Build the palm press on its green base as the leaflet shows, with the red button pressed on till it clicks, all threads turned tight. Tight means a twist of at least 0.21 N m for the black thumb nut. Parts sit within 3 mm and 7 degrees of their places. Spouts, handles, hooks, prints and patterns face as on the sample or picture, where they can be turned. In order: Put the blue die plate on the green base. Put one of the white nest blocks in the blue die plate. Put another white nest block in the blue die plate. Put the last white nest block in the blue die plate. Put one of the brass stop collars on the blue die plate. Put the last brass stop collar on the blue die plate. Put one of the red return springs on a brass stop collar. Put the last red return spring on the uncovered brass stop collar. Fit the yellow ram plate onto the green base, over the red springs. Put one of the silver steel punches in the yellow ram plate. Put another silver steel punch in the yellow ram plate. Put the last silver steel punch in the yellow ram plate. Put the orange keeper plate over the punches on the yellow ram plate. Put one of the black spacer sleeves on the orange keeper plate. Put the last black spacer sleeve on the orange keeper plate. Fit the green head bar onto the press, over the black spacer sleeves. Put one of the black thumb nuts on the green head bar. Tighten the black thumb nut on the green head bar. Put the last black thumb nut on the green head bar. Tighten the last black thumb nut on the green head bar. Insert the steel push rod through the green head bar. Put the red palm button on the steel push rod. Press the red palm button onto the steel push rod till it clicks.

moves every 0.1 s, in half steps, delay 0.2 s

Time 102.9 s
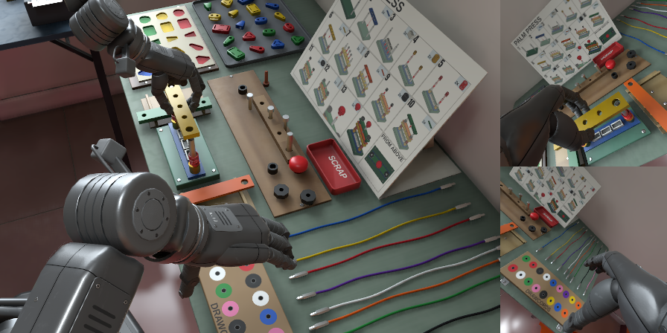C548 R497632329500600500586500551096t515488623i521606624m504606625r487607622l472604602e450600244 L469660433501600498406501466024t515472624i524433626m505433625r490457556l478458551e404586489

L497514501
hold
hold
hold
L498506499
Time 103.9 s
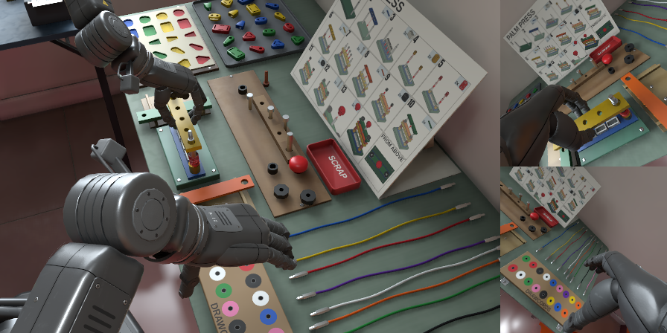C548 R497632329500600500586500551096t515488623i521606624m504606625r487607622l472604602e450600244 L469670433501600498406500465024t515472624i524433626m505433625r490457556l478458551e407593490

L498508499
hold
hold
L497498501t502479493i498511496m500510496
Lt501493498i499504499m500504499
Lt500501500i500499500m500499500
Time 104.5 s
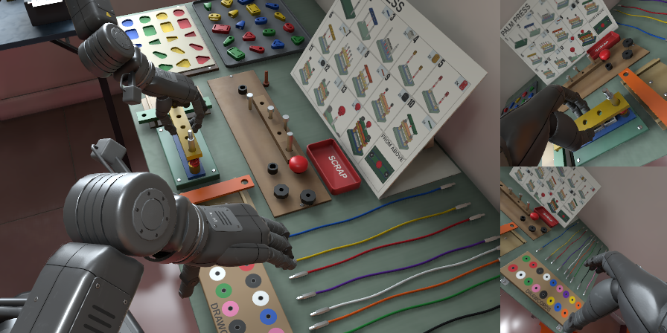C548 R497632329500600500586500551096t515488623i521606624m504606625r487607622l472604602e450600244 L469673433501600498406501466024t515472624i524433626m505433625r490457556l478458551e408595490

Lt500501500
Lt500501500i500498500m500498500
Lt500501500i500498500m500498500
Lt500505500i500495500m500495500r500501501l500501501
Li500497500r500501502
Lt500503500i500499500m501498500r500502506l501502505
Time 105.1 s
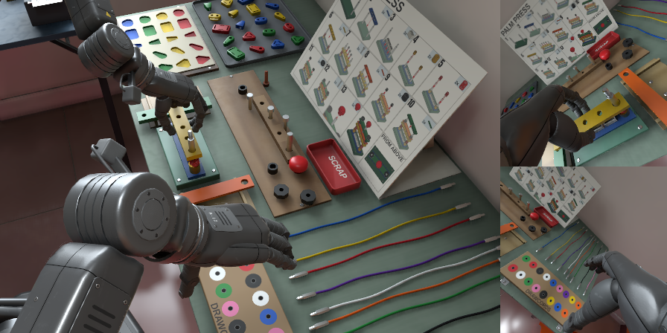C548 R497632329500600500586500551096t515488623i521606624m504606625r487607622l472604602e450600244 L469673433501600498406501466031t515476625i524429626m505429625r490457556l478458551e408595490

Lm501501500r500501504l501501503
L499496502r500503504l501501506
L499484502r500501505
L502468501l500501504
L512454504l500500502
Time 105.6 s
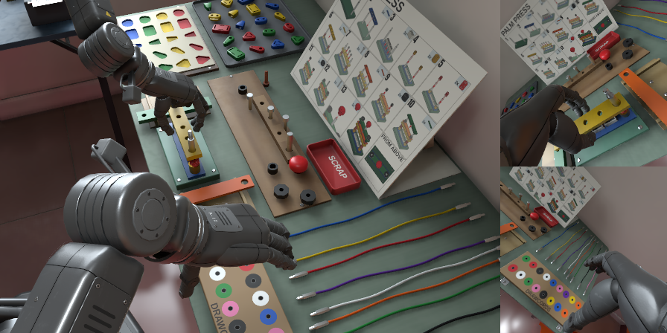C548 R497632329500600500586500551096t515488623i521606624m504606625r487607622l472604602e450600244 L469671433501600498406501466036t515479625i524428626m506428625r490460562l479461557e407594490

L530448509500502500500r500500502
L555460519502504501500r500500501e503474492
L575476525502508501500e516482487
L585494528500516500500e524500487
L592502529501522498500e527508489
